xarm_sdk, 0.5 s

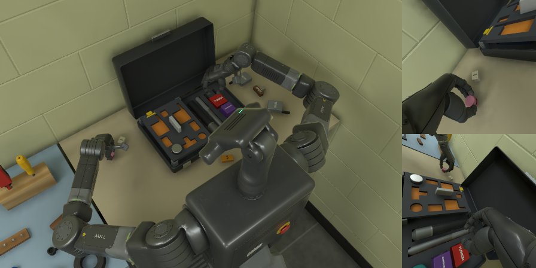R 505 -288 152, 0 0 -100, 70 71 0, 20, tips 15 29 124, 23 65 125, 6 64 125, -10 40 66, -21 39 59. L 571 166 26, 0 -1 -100, -87 50 0, 23, tips 15 -28 124, 24 -64 125, 6 -67 125, -10 -41 58, -21 -40 53. Base. Camera -258 328 1268, 46 -33 -82, -59 -81 0
right.set_servo_cartesian([504.7, -288.0, 151.8, 179.8, 0.0, 135.2])
right.set_gripper_position(176)
right.move_thumb(14.9, 29.5, 124.2)
right.move_index(23.3, 64.6, 125.0)
right.move_middle(6.2, 64.1, 125.0)
right.move_ring(-9.8, 40.0, 66.0)
right.move_little(-21.5, 39.0, 59.5)
left.set_servo_cartesian([571.0, 166.4, 26.3, -179.8, -0.4, -120.1])
left.set_gripper_position(201)
left.move_thumb(15.4, -27.6, 124.0)
left.move_index(23.5, -64.0, 125.4)
left.move_middle(5.7, -66.7, 125.1)
left.move_ring(-9.6, -40.8, 57.8)
left.move_little(-21.1, -39.6, 52.6)
base.move(0.0, 0.0, 0.0)

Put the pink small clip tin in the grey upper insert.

right.set_servo_cartesian([504.8, -287.7, 151.9, 179.8, 0.0, 135.2])
right.set_gripper_position(178)
right.move_thumb(15.1, 29.8, 124.2)
right.move_middle(6.2, 64.2, 125.0)
right.move_ring(-9.9, 40.0, 65.8)
right.move_little(-21.3, 39.0, 59.6)
left.set_servo_cartesian([543.9, 114.2, 94.1, -179.9, 0.1, -125.0])
left.set_gripper_position(71)
left.move_thumb(16.3, -39.7, 121.1)
left.move_index(22.7, -59.3, 123.1)
left.move_middle(5.6, -60.2, 123.1)
left.move_ring(-10.6, -41.9, 56.3)
left.move_little(-21.0, -40.3, 51.7)
base.move(0.1, 0.0, 0.0)
